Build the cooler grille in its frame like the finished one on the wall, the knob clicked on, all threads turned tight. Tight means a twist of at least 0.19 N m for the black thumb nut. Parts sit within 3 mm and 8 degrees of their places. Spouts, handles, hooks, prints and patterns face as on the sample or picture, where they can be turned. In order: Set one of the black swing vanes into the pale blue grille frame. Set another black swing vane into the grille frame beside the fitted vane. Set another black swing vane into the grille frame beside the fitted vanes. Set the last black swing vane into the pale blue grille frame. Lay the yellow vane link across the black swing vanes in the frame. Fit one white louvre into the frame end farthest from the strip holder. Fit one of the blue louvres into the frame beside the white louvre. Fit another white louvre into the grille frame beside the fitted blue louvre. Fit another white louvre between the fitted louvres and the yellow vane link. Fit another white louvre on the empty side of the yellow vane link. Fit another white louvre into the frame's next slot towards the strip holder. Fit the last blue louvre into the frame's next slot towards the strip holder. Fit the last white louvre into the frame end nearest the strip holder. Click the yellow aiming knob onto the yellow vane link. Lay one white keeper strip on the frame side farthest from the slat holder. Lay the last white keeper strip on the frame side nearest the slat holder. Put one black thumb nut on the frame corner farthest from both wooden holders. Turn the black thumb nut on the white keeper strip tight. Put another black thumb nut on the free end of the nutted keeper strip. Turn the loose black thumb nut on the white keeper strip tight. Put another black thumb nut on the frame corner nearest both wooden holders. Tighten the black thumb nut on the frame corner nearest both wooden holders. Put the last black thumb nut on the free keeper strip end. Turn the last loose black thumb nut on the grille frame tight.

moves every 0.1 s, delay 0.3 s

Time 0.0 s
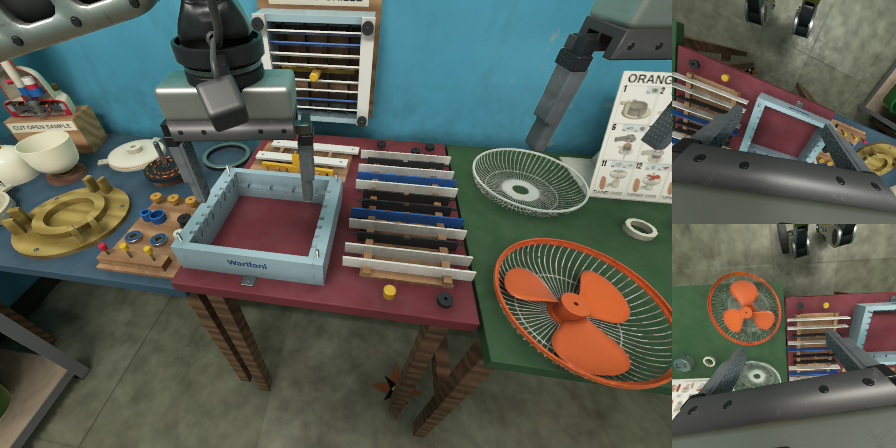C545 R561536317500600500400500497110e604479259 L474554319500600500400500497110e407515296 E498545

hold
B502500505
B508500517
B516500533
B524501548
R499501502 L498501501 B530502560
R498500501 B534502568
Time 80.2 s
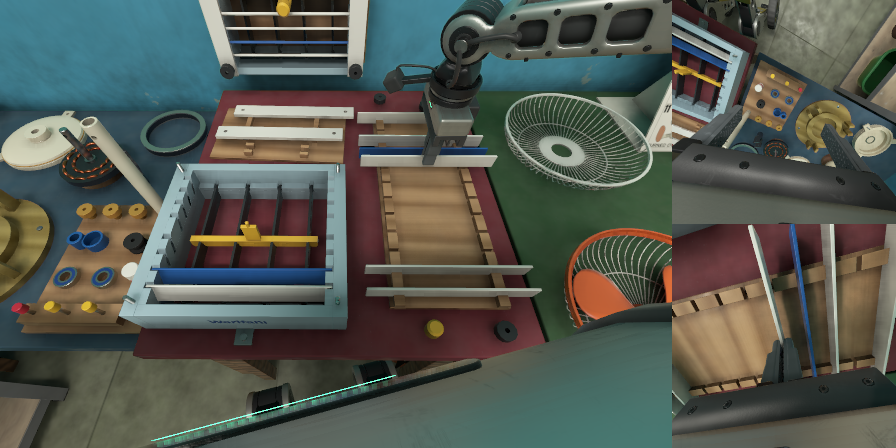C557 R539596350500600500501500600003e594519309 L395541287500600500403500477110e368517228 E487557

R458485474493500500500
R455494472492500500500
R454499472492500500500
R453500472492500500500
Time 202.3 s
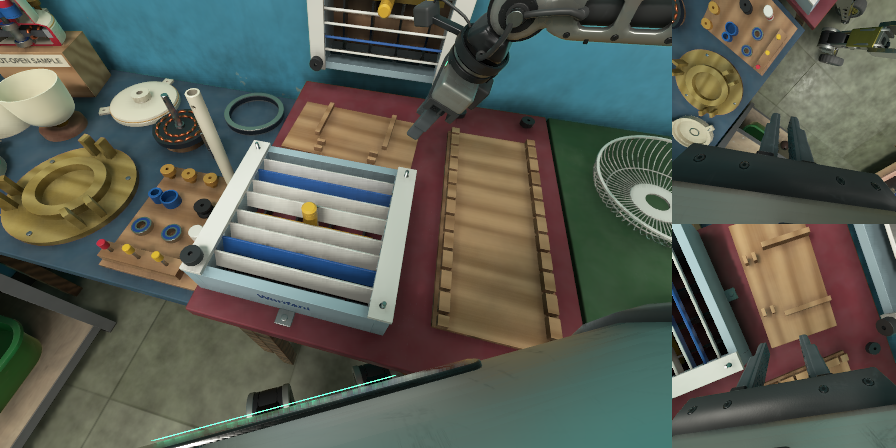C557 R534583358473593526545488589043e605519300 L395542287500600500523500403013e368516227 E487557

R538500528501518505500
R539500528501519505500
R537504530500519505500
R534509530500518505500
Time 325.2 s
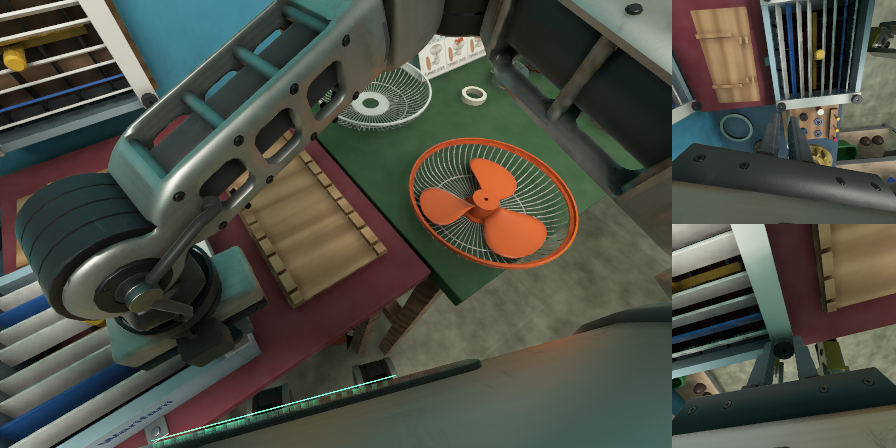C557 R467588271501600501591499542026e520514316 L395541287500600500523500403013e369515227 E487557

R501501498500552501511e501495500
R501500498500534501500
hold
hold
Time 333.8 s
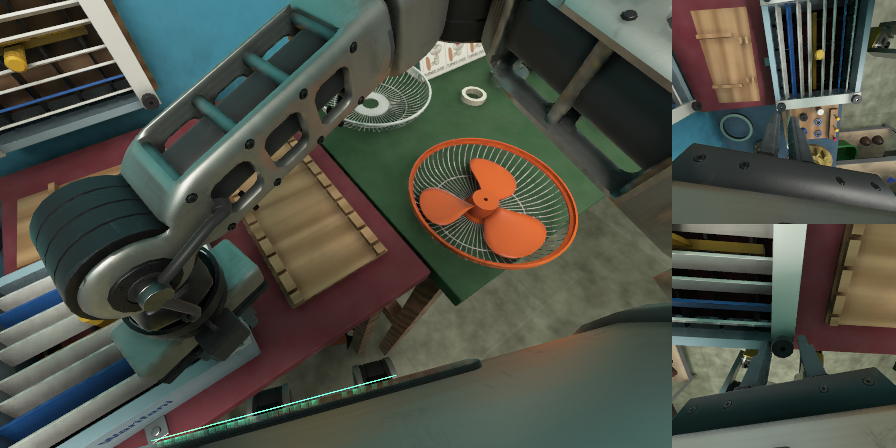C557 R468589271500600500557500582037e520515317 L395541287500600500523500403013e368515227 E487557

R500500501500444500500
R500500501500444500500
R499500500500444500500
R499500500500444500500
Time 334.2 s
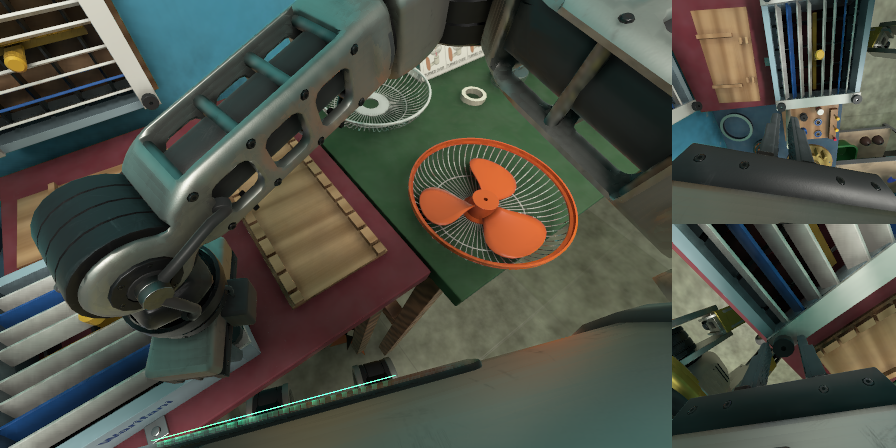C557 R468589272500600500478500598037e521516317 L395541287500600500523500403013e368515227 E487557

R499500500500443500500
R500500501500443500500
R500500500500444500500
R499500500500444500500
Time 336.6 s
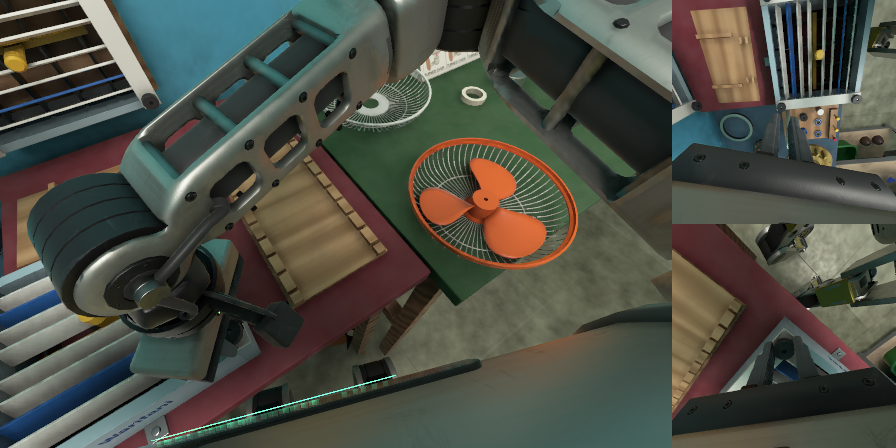C557 R467589271500600500483500401026e521517317 L395541287500600500523500403013e368515227 E487557

R501500502500557500500
R501500502500557500500
R502500502500556500500e501497500
R502500502500556500500
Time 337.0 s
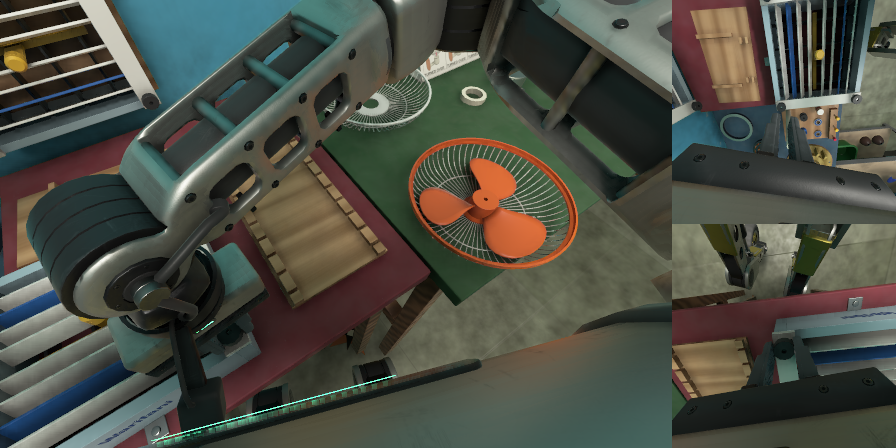C557 R467589271500600500416500445026e520517317 L395541287500600500523500403013e368515227 E487557

R502500502500557500500
R503500502500557500500
R503500502500557500500
R503500501500557500500
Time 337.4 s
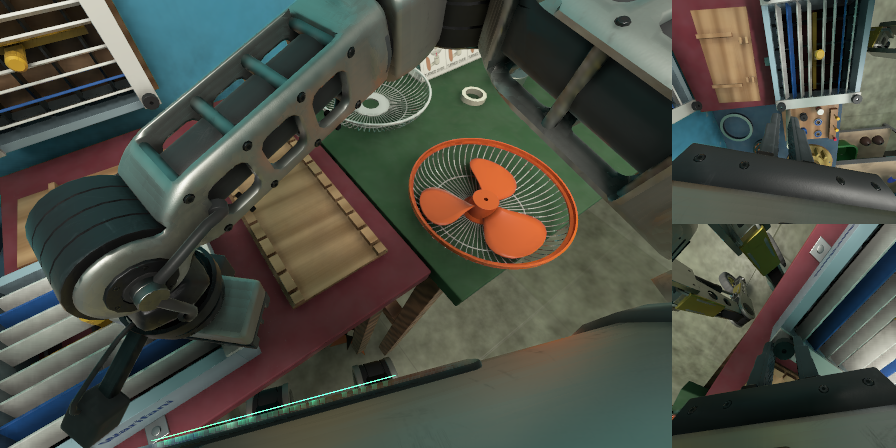C557 R467589271500600500403500524026e520516317 L395541287500600500523500403013e369515227 E487557

R504500501500556500500e504497502
R504500501500556500500e503496501
R504500500500557500500e501498500
R504500500500557500500e501498500
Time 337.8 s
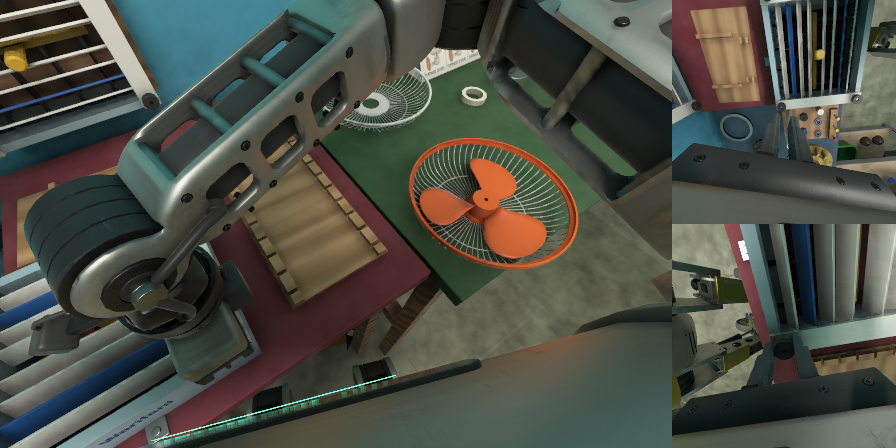C557 R467589271500600500452500588026e520516317 L395541287500600500523500403013e369515227 E487557

R504500500500556500500
R504501499500556500500
R503501499500556500500
R503501499500556500500
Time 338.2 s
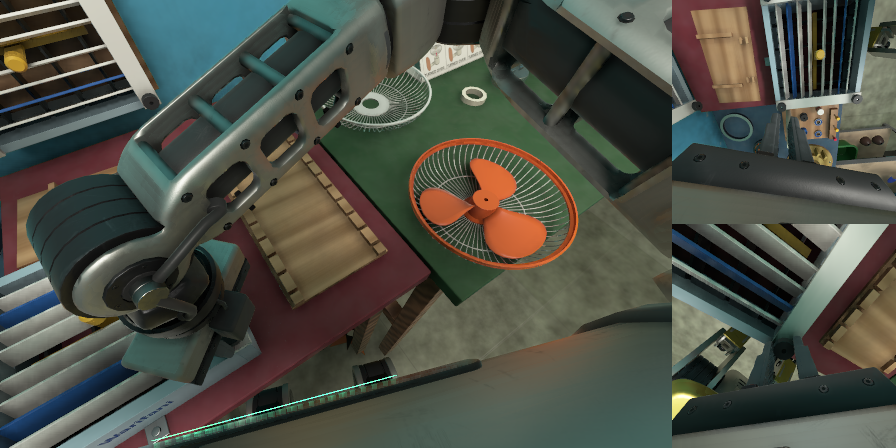C557 R467589271500600500531500595026e520515317 L395541287500600500523500403013e369515227 E487557

R503501498500557500500
R502501498500558500500
R500500500500500500500
hold
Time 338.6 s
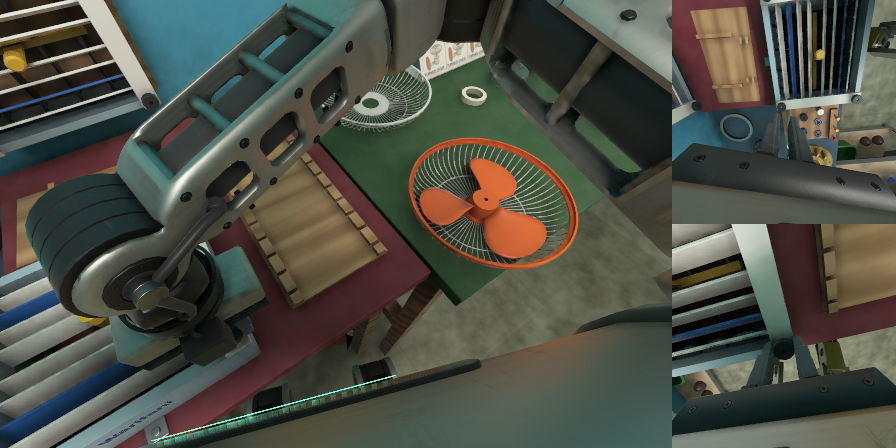C557 R467589271500600500590500543026e520515317 L395541287500600500523500403013e369515227 E487557

hold
hold
hold
R500500500500500500500
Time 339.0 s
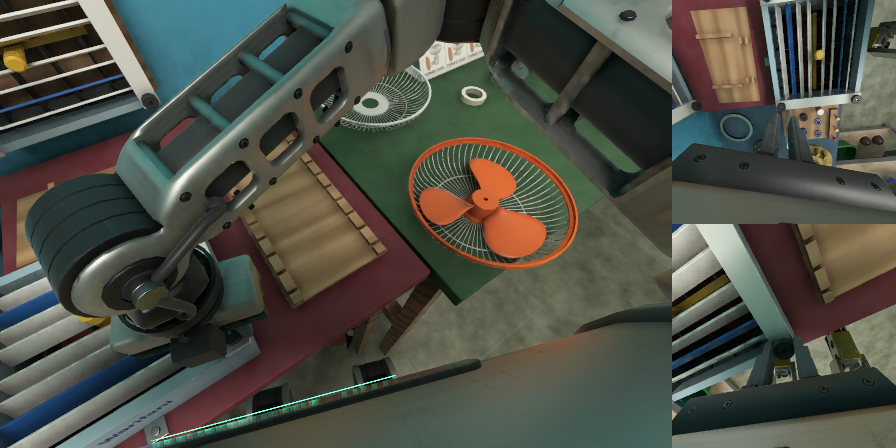C557 R467589272500600500595500532026e520515317 L395541287500600500523500403013e368515227 E487557

R500500500500510500500
R500500500500519500500
R500500500500517500500
hold
hold
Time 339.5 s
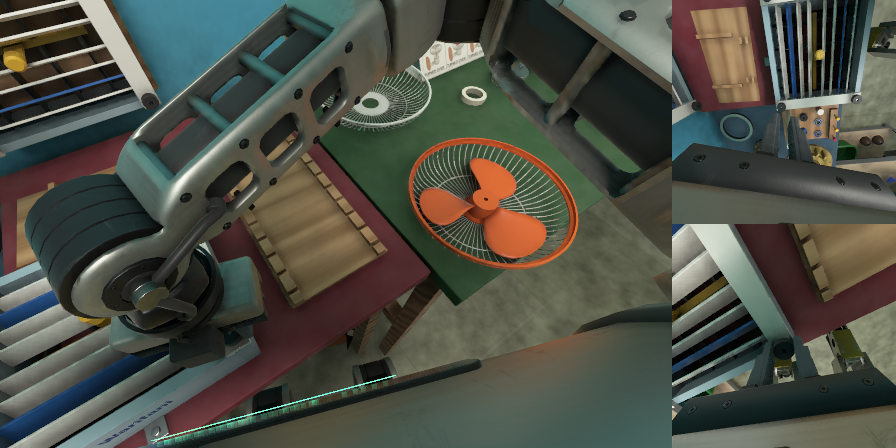C557 R467589272500600500597500526026e520515317 L395541287500600500523500403013e368515227 E487557

R500500500500503500511
hold
hold
hold
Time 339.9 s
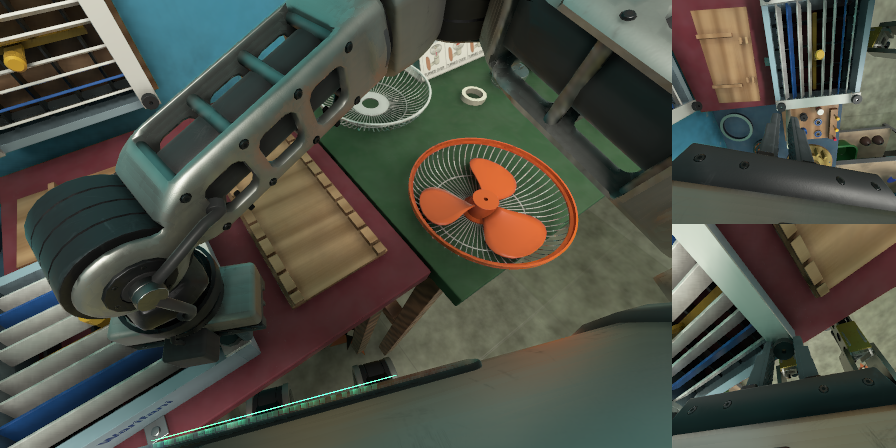C557 R467589272500600501599500516026e520515316 L395541287500600500523500403013e368515227 E487557

hold
R500493500
R501484500
R508473504
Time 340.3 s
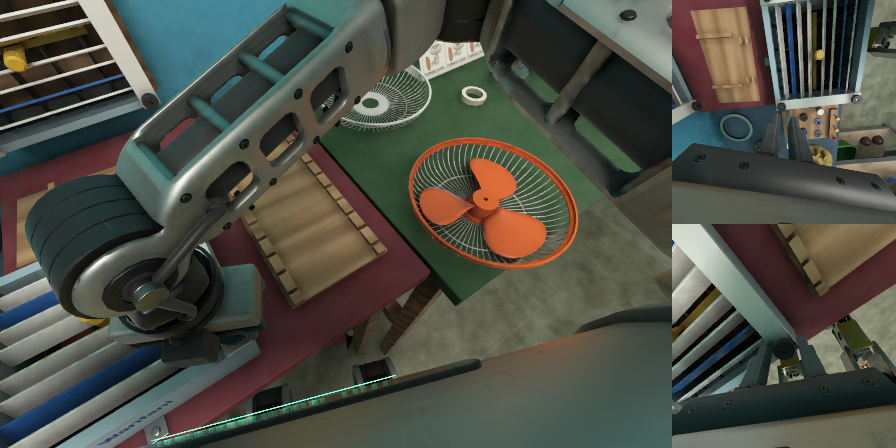C557 R467589272500600500599500514037e520515317 L395541287500600500523500403013e368515227 E487557

R516465510
R524460515500499500500
R529459517
R532460518
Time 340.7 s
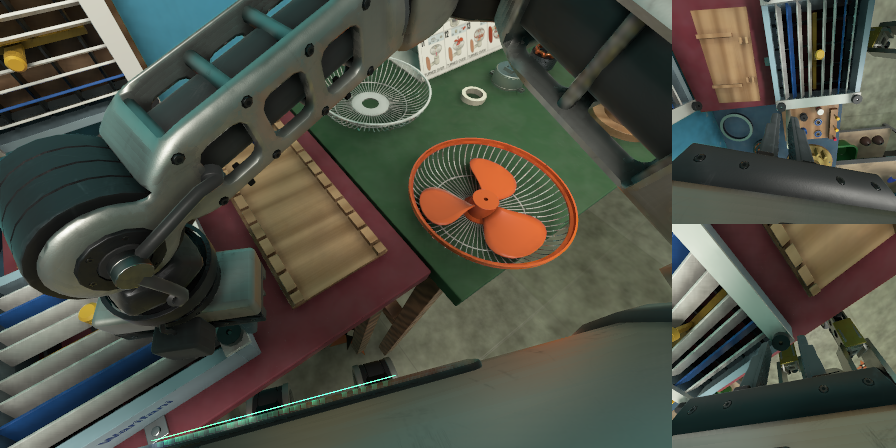C557 R469581273500600501599500514037e522512317 L395541287500600500523500403013e369515227 E487557

R534462519500499499500
R537466521
R540470523500499500500
R542475525500498500500
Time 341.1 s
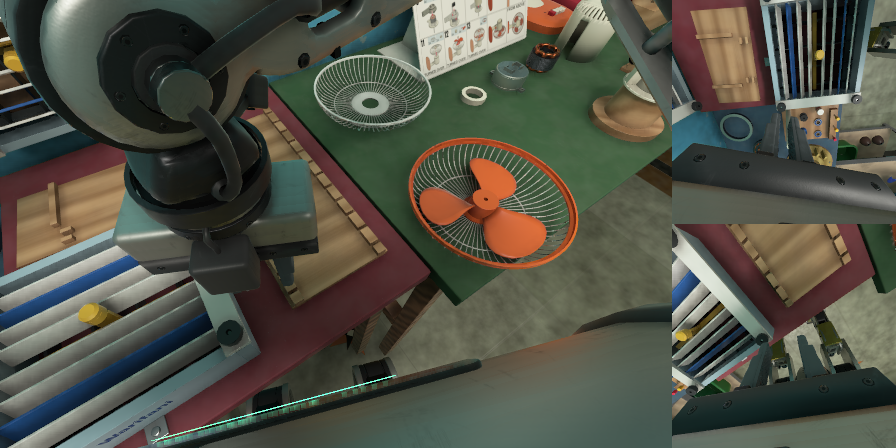C557 R481563280499600501599501515037e539503320 L395541287500600500523500403013e368515227 E487557

R543479526
R545485526500499499500
R546489527500499499500
R547492527499498499500
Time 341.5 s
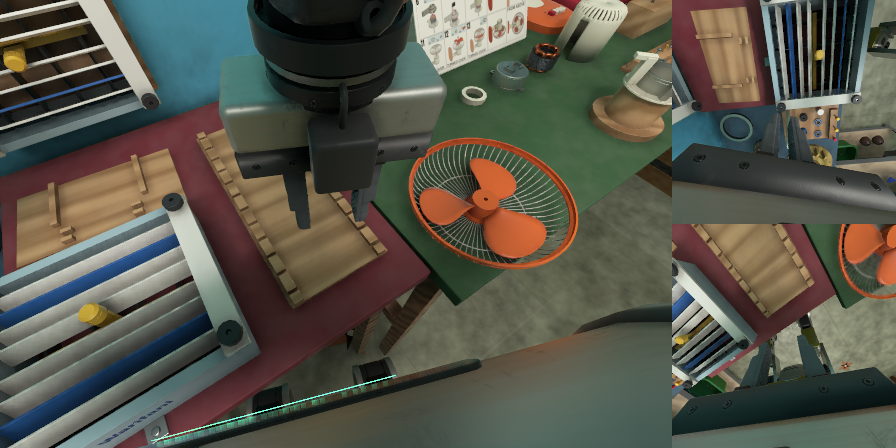C557 R498551290499600501598501518037e562500319 L395541287500600500523500403013e368515227 E487557

R547494528
R547495528500499499500
R547496528501499499500
R547495528e537513470
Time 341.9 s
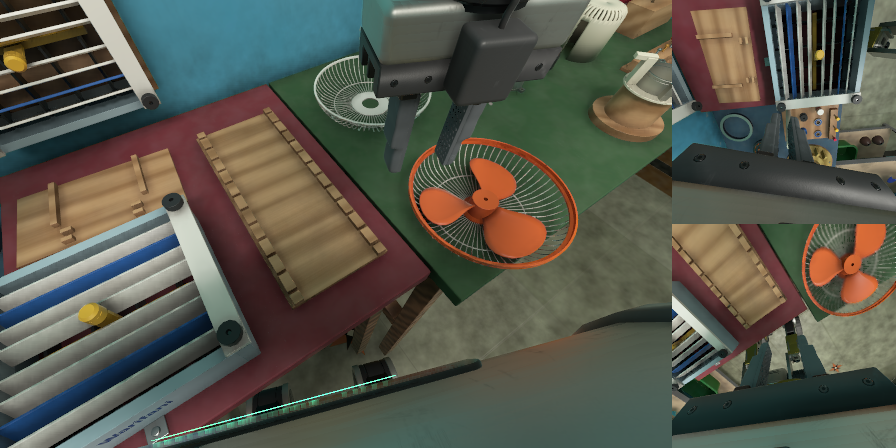C557 R518546301499600500598501520037e586505312 L395541287500600500523500403013e368515227 E487557

R548495528500499500500e531510469
R548495528500498500500
R547495528500498499500
R544495527
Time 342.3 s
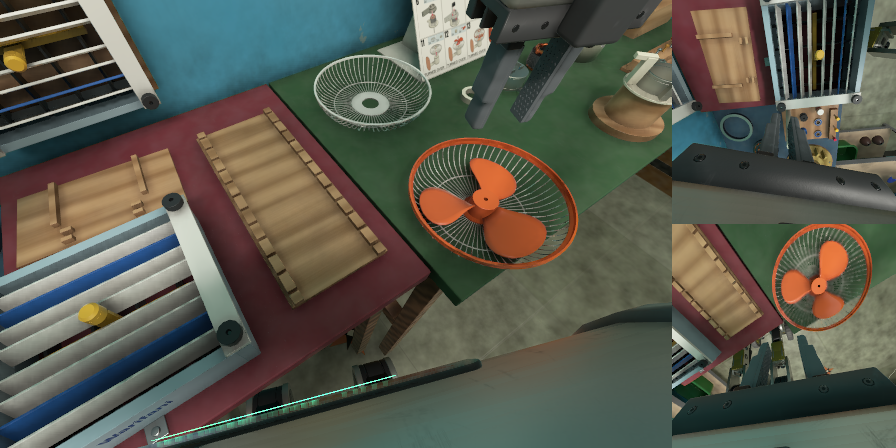C557 R538544313500600500598500521037e604512300 L395541287500600500523500403013e368515227 E487557

R539496524500499499500
R529497517
R519498511
R509499506
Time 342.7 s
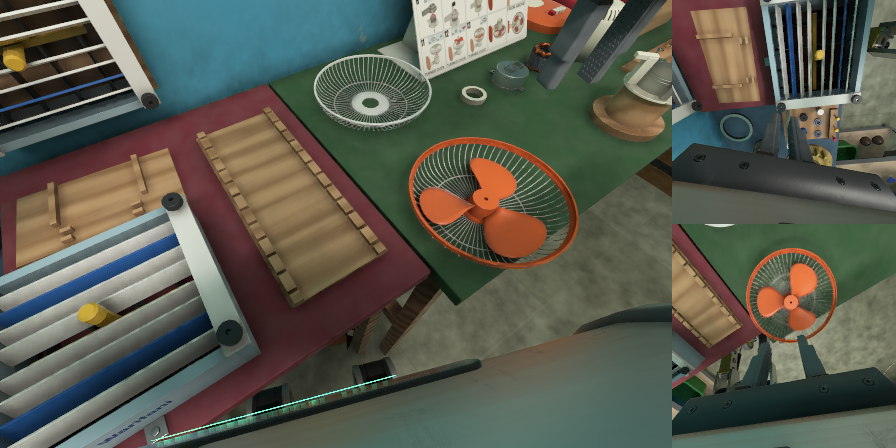C557 R558542324500600499597500523037e613516289 L395541287500600500523500403013e368515227 E487557

hold
hold
hold
hold
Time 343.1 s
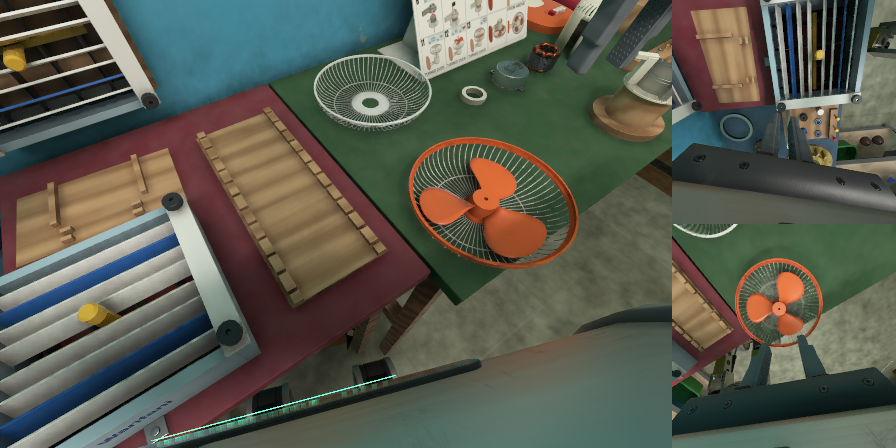C557 R565541328500600500597500524037e615517286 L395541287500600500523500403013e368515227 E487557

hold
hold
hold
hold
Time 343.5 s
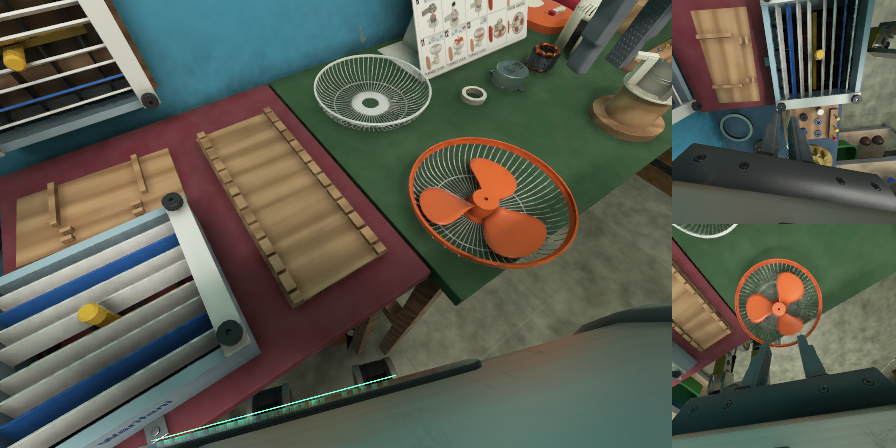C557 R565541328500600500597500524037e615517286 L395541287500600500523500403013e368515227 E487557

hold
hold
hold
hold
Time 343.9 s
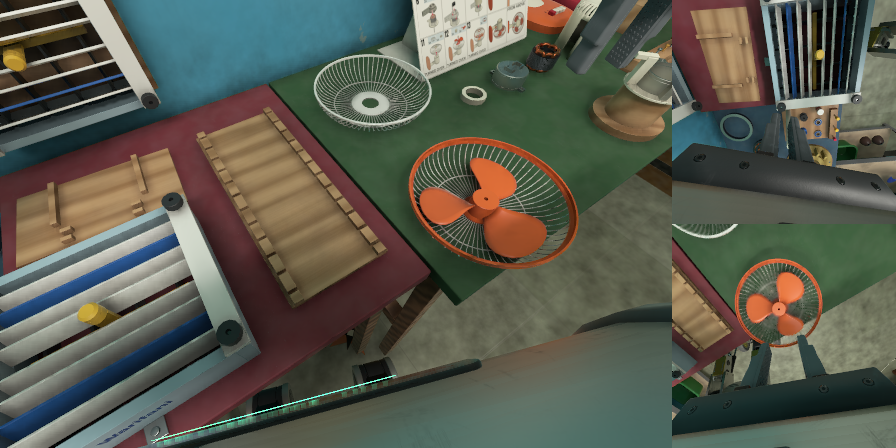C557 R565541328500600500597500524037e615517287 L395541287500600500523500403013e368515227 E487557

done
